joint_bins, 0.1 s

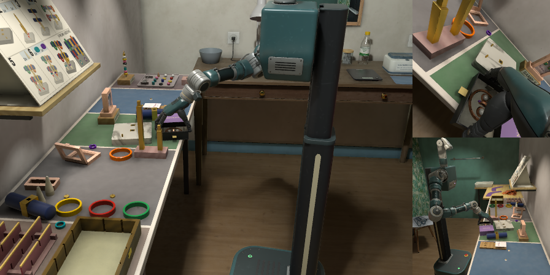R joints 22 45 -53 115 21 -60 39, 455 -94 28, 1 0 -100, 93 36 0, 96, tips 16 -17 121, 21 109 122, 4 108 125, -12 107 121, -28 102 103. Torso joints 767. Base. Camera -13 1354 707, 20 -88 -42, -97 -22 0

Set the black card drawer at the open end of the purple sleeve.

128 128 128 128 128 128 128 253 128 128 127 128 129 126 128 129 126 128 129 127 128 128 128 128 128 128 128
